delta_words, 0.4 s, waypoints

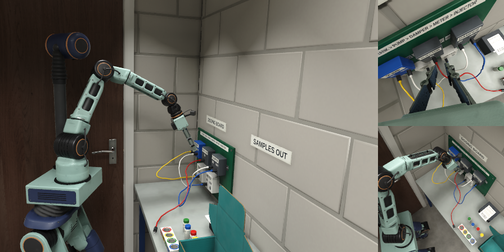R 39 401 1527, 48 88 4, 9 0 -100, 26. Base. Camera 700, 1 19 98, 100 -4 0

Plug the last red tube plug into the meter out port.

R left 50 up 5 near 82 cw 26 tipright 1 B500500500
